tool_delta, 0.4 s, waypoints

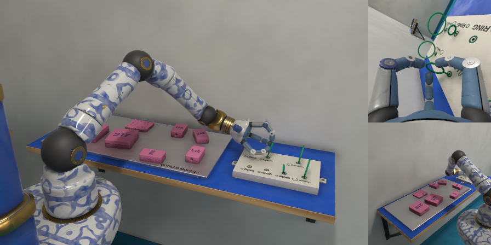R 298 519 1010, 86 23 -45, -20 97 12, 25, tips 0 -20 132, 18 10 132, -19 10 132. Base. Camera 584, 0 40 92, 100 0 0

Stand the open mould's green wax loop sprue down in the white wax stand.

R500501502500500500498t500499500i499500499m501500499 B500500500
